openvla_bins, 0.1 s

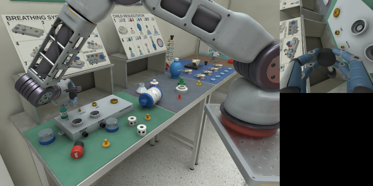R -301 4 749, -1 6 100, 17 98 -6, 30, tips 19 -22 146, 18 24 146, -18 23 146, -18 -24 146. Base. Camera 472, 0 -91 -42

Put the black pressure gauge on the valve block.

129 126 134 139 128 95 31 128 128 128 128 128 128 128 128 128 128 128 128 128 128 128
